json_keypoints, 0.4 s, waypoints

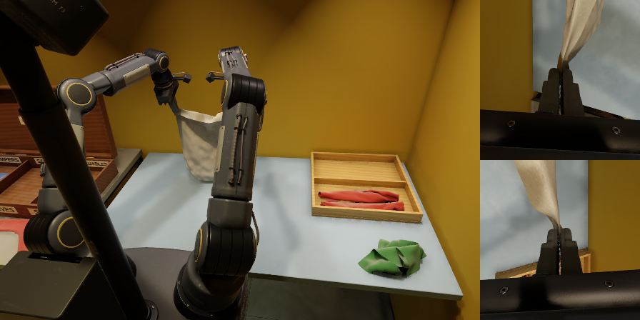R 676 -133 1147, 34 0 -94, 94 -1 34, 2. L 678 121 1147, 34 0 -94, -94 1 -34, 2. Base. Camera -360 -339 1634, 81 17 -56, 16 -98 -7
{"right": {"points": [634.7, -133.2, 1260.2, 665.2, -132.7, 1143.6, 685.9, -132.9, 1151.1]}, "left": {"points": [636.6, 121.4, 1259.2, 667.6, 121.2, 1142.7, 688.3, 121.0, 1150.3]}, "base": [0.0, 0.0, 0.000]}

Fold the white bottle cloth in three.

{"right": {"points": [612.8, -136.3, 1240.3, 644.6, -136.0, 1124.1, 663.4, -135.9, 1131.0]}, "left": {"points": [615.5, 123.3, 1240.0, 646.8, 123.4, 1123.7, 665.6, 123.4, 1130.5]}, "base": [0.0, 0.4, 0.000]}
